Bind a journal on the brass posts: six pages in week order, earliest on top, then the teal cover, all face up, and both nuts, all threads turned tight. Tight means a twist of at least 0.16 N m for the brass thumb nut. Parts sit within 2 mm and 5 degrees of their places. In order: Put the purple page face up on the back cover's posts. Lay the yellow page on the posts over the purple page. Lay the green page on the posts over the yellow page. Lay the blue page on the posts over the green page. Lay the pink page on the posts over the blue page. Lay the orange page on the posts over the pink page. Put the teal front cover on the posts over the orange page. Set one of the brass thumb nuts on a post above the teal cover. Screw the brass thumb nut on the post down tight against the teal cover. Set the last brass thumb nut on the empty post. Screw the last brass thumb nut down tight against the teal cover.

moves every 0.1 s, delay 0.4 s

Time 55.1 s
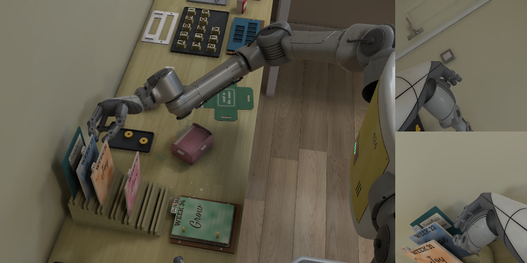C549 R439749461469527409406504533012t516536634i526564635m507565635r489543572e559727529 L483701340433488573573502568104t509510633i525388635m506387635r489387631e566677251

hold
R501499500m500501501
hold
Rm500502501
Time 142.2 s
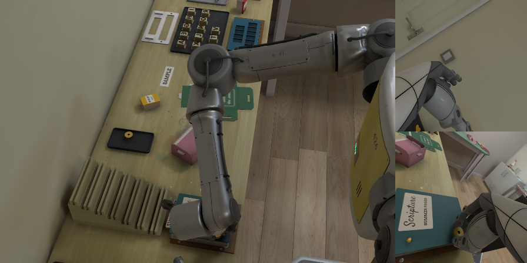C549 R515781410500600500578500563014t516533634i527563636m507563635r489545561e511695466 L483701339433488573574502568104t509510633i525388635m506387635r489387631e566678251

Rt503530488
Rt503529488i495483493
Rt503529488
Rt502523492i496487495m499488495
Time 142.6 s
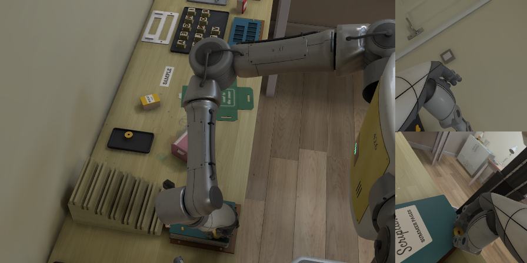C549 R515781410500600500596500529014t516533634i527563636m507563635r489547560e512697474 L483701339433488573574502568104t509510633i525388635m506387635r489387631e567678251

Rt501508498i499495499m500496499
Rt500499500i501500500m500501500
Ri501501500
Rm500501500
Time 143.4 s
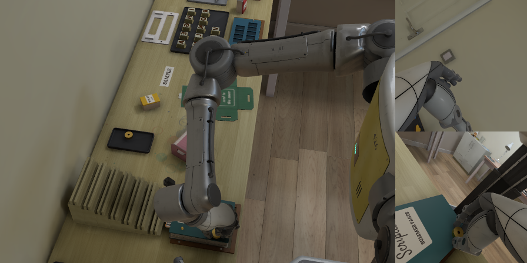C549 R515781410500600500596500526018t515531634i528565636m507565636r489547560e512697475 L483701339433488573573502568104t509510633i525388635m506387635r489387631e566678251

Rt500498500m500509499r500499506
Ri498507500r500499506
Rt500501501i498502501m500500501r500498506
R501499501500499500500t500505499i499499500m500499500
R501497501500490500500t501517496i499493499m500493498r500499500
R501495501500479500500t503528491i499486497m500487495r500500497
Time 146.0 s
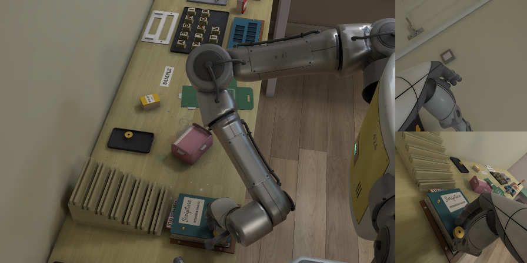C549 R515781410500600500466500594027t515529634i525572636m507572635r489543571e509686457 L483701339433488573573502568104t509510633i525388635m506387635r489387631e566678251

Ri500491499m500499499
Rt501508498i499496498m500497498
Rt502521494i498492496m499493496r500501498
Rt504531489i497487494m499487494r500500497
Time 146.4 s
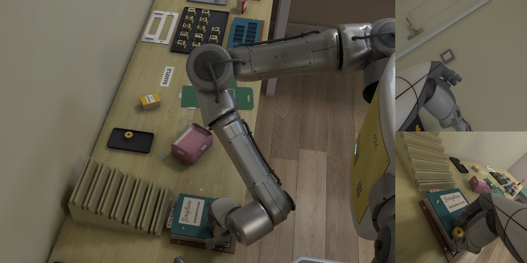C549 R515781410499600500466500594019t515532635i526567636m507567636r489543571e509686457 L483701339433488573574502568104t509510633i525388635m506387635r489387631e566678251

Rt504532488i497484494m499485494r500500497
Rt503531488r500500497
R501501501499502500500t503530488i496484494r500500497
R501501501499511500500t503530488r500500497
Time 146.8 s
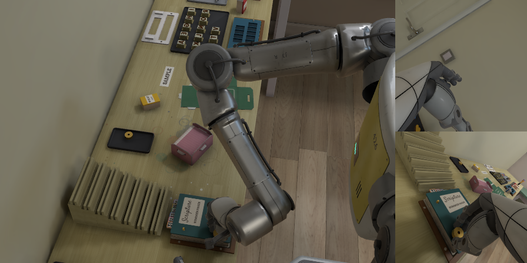C549 R515781410500600500466500594017t516532634i526564636m507565635r489543571e509686457 L483701339433488573574502568104t509510633i525388635m506387635r489387631e566678251

R501501501500522500500t503530488r500500497
R501501501500530499500t503530488r500501497
R501501500500534499500t503530488r500501497
R500501501500533500500t503530488r500501497
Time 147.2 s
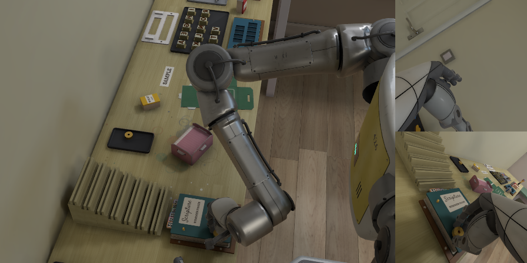C549 R516781410500600500467500594014t516534634i527564635m506564635r489544567e509686457 L483701339433488573573502568104t509510633i525388635m506387635r489387631e566678251

R500501501500528500500t503530488
R501501501499517500500t503530488m500486493r500501498
Rt503530488r499502499
Rt503530488
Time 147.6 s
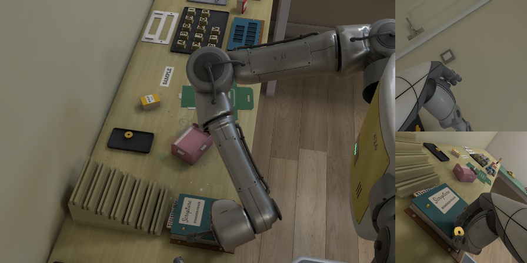C549 R516781410500600500505500600014t516534634i526564635m506564635r489544563e510690458 L483701339433488573573502568104t509510633i525388635m506387635r489387631e566678251

Rt503530488
R500501501500502500500t503530488
R500501501500511500500t502530488
R500501501500521500500t502530488
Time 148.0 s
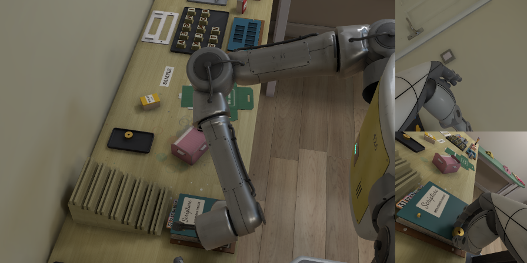C549 R515781410500600500530500595014t516534634i526564635m507564635r489546560e510692461 L483701339433488573573502568104t509510633i525388635m506387635r489387631e566678251

R500501501500528500500t502530488
R500501501499531500500t502530488
R500501501499530500500t502530488
R501501501500526500500t502530488
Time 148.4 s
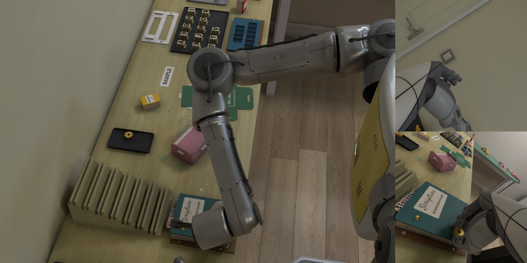C549 R515781410500600500540500592014t516534634i526564635m507564635r488547560e510693461 L483701339433488573573502568104t509510633i525388635m506387635r489387631e566678251

R501501501500516500500t502530488
Rt502531487
Rt502531487
Rt502531487
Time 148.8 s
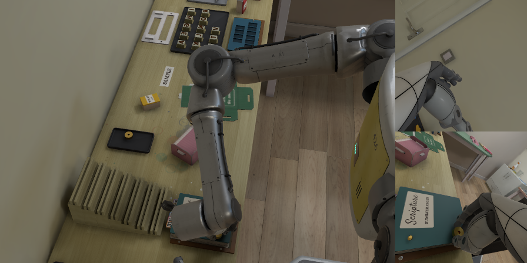C549 R515781410500600500574500568014t516534634i526564635m507564635r488547560e511696466 L483701339433488573574502568104t509510633i525388635m506387635r489387631e566678251

R501501501500501500500t502530488
R500501501500506500500t502530488
R500501501499511500500t502530488
R501501502499516500500t502530488i497485494
R501501502500519500500t502530488e502502511
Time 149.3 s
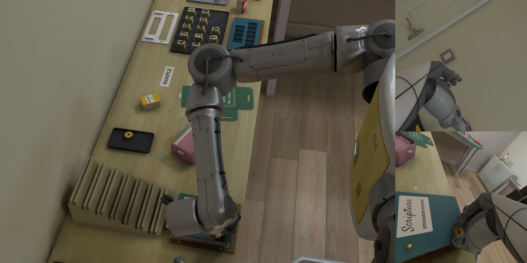C549 R515781410500600500580500560014t516534634i526564635m507564635r488547560e511697468 L483701339433488573573502568104t509510633i525388635m506387635r489387631e566678251

R501501501500520500500t502531488
R501501501500519500500t502530488i496486495
R501501502500512500500t502530488
R501501502499505500500t502530488
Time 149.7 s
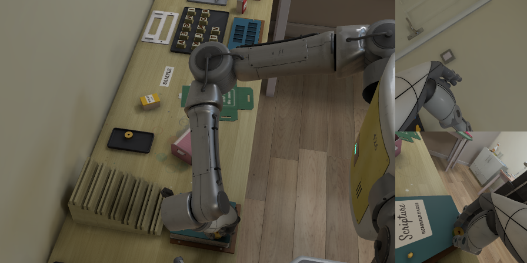C549 R515781410500600500587500549014t516534634i526563635m507565635r488547560e512698471 L483701339433488573574502568104t509510633i525388635m506387635r489387631e566678251

Rt502531487
Rt502531487
Rt501524492i498489496m499489495
R501501501t500508498i499496499m500496499
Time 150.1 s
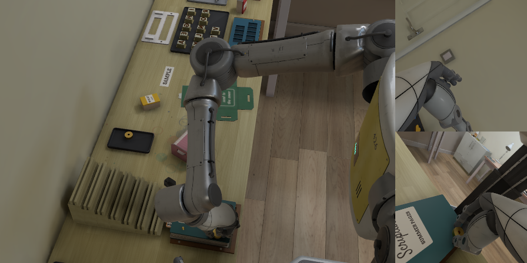C549 R515782410500600500596500527014t516534634i526564635m508565635r488547560e513698476 L483701339433488573574502568104t509510633i525388635m506387635r489387631e567678251

Rt500499500i500501500m500501500
hold
Ri500501500
Rt500499500i500502500m500501500
Rt500497500i500504500m500503500
Rt499494500i500509500m500507500r500499503
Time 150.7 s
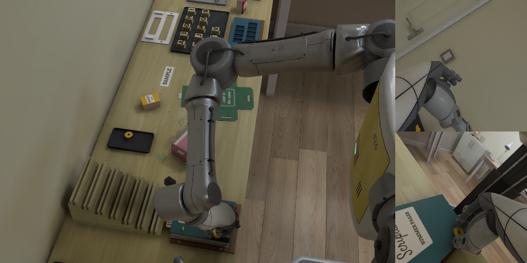C549 R515781410500600499597500526018t515532634i526565635m507566636r488547560e513699476 L483701339433488573574502568104t509510633i525388635m506387635r489387631e566678251

Rt499494500i499510500m500508500r500499506
Rt499494500i499509500
Ri499506500m499504499r501499506
R501500501t500499501i500503501m499501500r501498506
R501499501500498500500t500505499i500499500m500498499
R501497501500490500500t501516497i500493499m500491498r500499500
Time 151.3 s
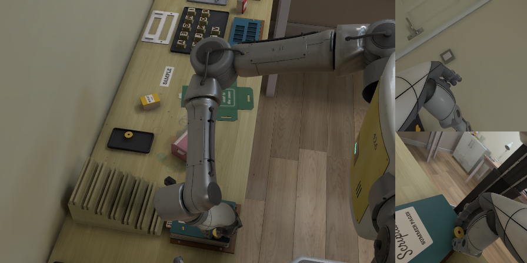C549 R515782410500600499597500526029t515528634i526573635m507573635r489546564e513699476 L483701339433488573573502568104t509510633i525388635m506387635r489387631e566678251

R501495501500479500500t502526492i499487497m500487496r500500497
R501494500500466501500t502527491i499487497m499487496e494488474
R502494500500457501500t501519494i499492498r500500497
R502495500500452501500t500509497i499496499m500494498r500500497
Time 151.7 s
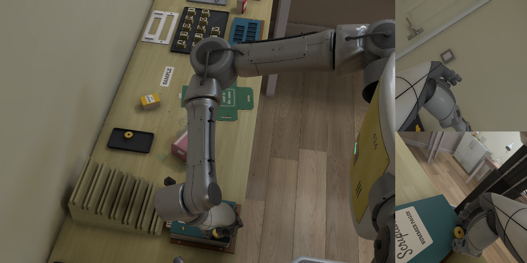C549 R515781410500600499596500527032t515527634i525575635m507575635r489544571e513699476 L483701339433488573573502568104t509510633i525388635m506387635r489387631e567678251

R502496501501451501500t498499500i500501500m501498499r500500497
R502498501501451501500t498494501i500504501m501501500r500500497
R502500501500452500500t498494501m500501501r500501498
R502502501500459500500i500502501m500502501r500501500e498489488
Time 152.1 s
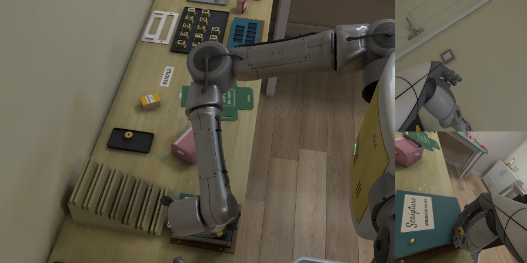C549 R515780410500600499569501573015t517538632i525568634m506570634r489544567e511695468 L483701339433488573573502568104t509510633i525388635m506387635r489387631e567677251

R502503500500467501500t499495501i500501500m500503501r500499506
R501504500500473501500r500499506
R501503501500477501500r500499506
R502501501500486500500
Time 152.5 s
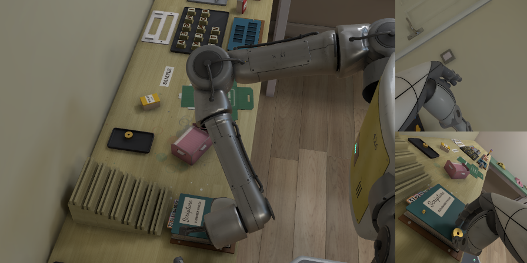C549 R515779410501600499505501600023t516532633i525572635m507570635r489544564e510691461 L483701339433488573574502568104t509510633i525388635m506387635r489387631e566678251

hold
hold
hold
R501502501t501504500i500498500m500497500
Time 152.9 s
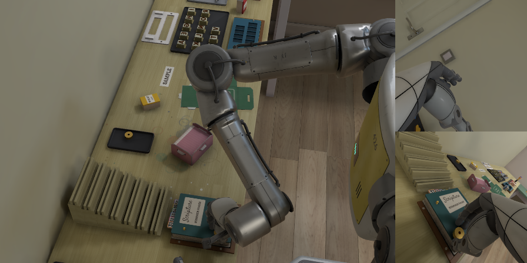C549 R516781410500600500467500594028t515529634i525572635m507573635r489543570e509687458 L483701339433488573574502568104t509510633i525388635m506387635r489387631e566678251

R502503501t501505500i500497500m500495500
Rt501505500i500497500
Rt500499500i500496500m500495500
Rt500499500i500496500m500495500
Ri500495500m500498500
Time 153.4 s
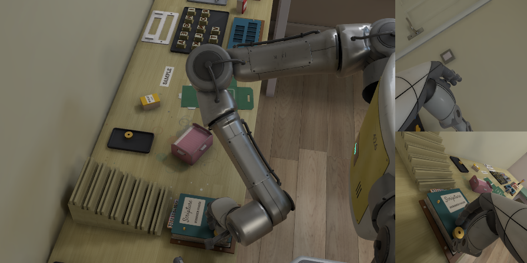C549 R516781410500600500466500594027t515529634i525572635m507572635r489543571e509687458 L483701339433488573573502568104t509510633i525388635m506387635r489387631e566678251

R502502500i500495500m500501500
Ri500495500
R502502500499500500500i500494500
Ri500493500
Ri500492499
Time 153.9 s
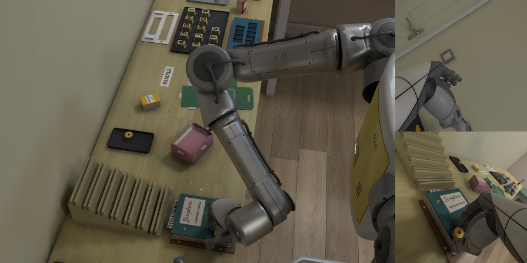C549 R516781410500600500466500594022t515530634i525569635m507566635r489543571e509687458 L483701339433488573574502568104t509510633i525388635m506387635r489387631e566678251

Ri500491499
R502503499499501499500
R502502499499511499500t501514497i498492497m500494498r500501499
R501503499499521500500t503525492i497487494m499489495r500500497
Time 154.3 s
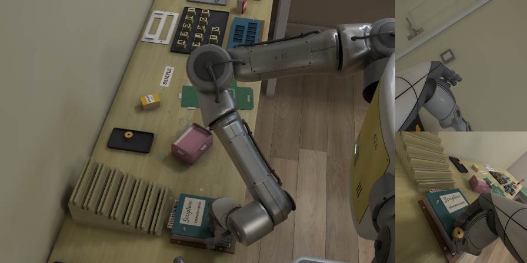C549 R516781410499600500466499594021t515530635i526565637m507568635r489543571e509687458 L483701339433488573574502568104t509510633i525388635m506387635r489387631e566678251

R501503500499530500500t504534487i496484493m499486494
R501502500499534499500t504532487r500500497
R501502500499533499500t503531488r500500497
R501502501500528499500t503530488i495484493m500487494r500500497
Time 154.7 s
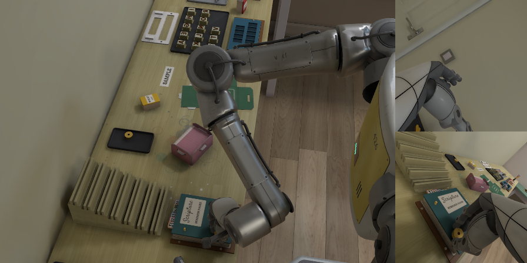C549 R516781410499600500476500597017t515531635i527561636m507565635r489544571e510688458 L483701339433488573573502568104t509510633i525388635m506387635r489387631e566678251

R501502501500517500500t503530488r500500497
Rt503531488r500501497
Rt503531488i496484494r500501497
Rt503531488r500501497
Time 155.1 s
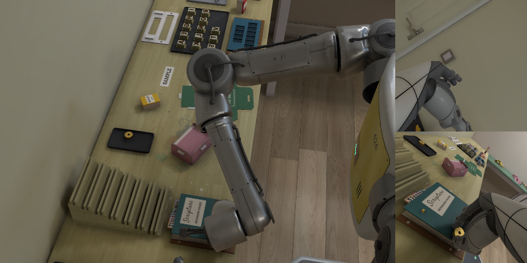C549 R516781410499600500516500599014t516533634i527561636m506565634r489543567e510692460 L483701339433488573573502568104t509510633i525388635m506387635r489387631e566678251

R501502500499501499500t503531488
R500502500499504499500t503531488r500501498
R500502501499508500500t503531488
R500502500499512500500t503531488r499502499
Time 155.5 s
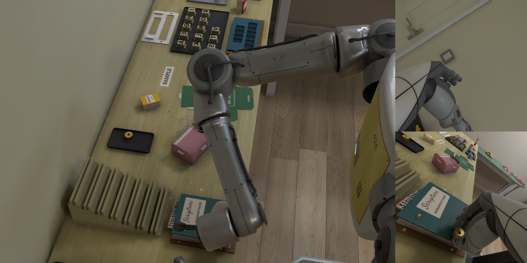C549 R516781410499600501531500595014t516533634i527561636m507565634r489544563e510693460 L483701339433488573573502568104t509510633i525388635m506387635r489387631e566678251

R500502500499516500500t503531488
R500502500499517500500t503531488
R500502500499516500500t503531488
R500502501499511500500t503531488
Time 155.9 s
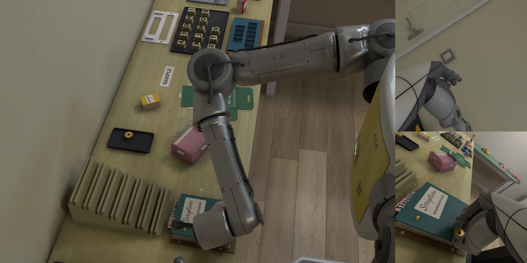C549 R516781410500600500538500593014t516533634i527560636m507565634r489545561e511694461 L483701339433488573573502568104t509510633i525388635m506387635r489387631e566678251

Rt503530488
Rt503531488
Rt503531488
R500502500500502500500t503531488
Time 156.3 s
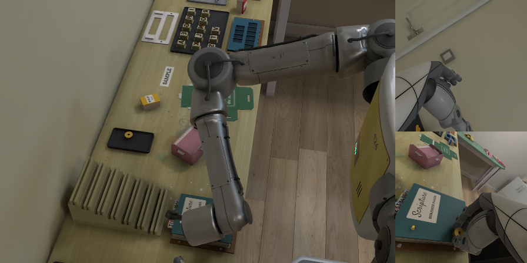C549 R516781410500600500557500582014t516533634i527561636m507566635r488547560e511696464 L483701339433488573574502568104t509510633i525388635m506387635r489387631e566678251

R500502500500509500500t503531488
R500502500499517500500t503530488
R500502501499524500500t503530488
R500502501499528500500t503530488m498486493
R500502501499527500500t503530488
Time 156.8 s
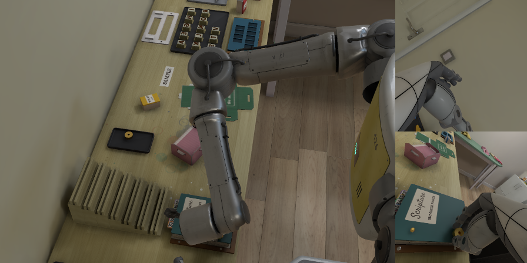C549 R516781410500600500559500581014t516533634i527561636m507566635r488547560e511696464 L483701339433488573573502568104t509510633i525388635m506387635r489387631e566678251

R500502501499524500500t503530488
R500502501499523500500t503530488i495484493e503503515
R500502501499521500500t503530488
R500501500499513501500t503530488
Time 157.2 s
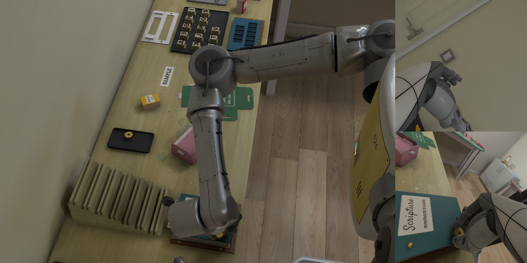C549 R516781410500600501578500563014t516533634i527561636m507566635r488547560e512698469 L483701339433488573574502568104t509510633i525388635m506387635r489387631e566678251

Rt502530488
R501502500499502500500t502530488
Rt502530488
Rt501523492i497488495m500490496
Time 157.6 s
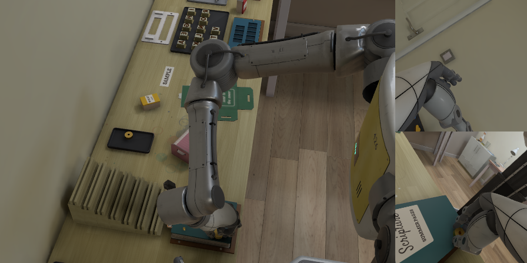C549 R516781410500600501594500533013t516534634i527561636m505565634r488547560e513699475 L483701339433488573574502568104t509510633i525388635m506387635r489387631e566678251

Rt500508498i499496499m500497499
Rt500499500i500501500m500501500
hold
Ri500501500
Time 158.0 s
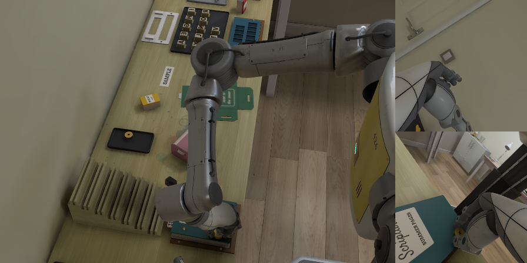C549 R516781410500600500597500526013t516533634i526561636m505565634r488547560e513699477 L483701339433488573574502568104t509510633i525388635m506387635r489387631e566678251

Rt500499500i500502500m500501500
Rt500497500i500504500m500503500
Rt499494500i500510500m500507500r500499503
R501501500i499513500m501508500r501497506
Rt499493500i499513500m501504500r501497507
Ri498510500m501500501r500498507
Rt500499501i499503501m501500501r500499506
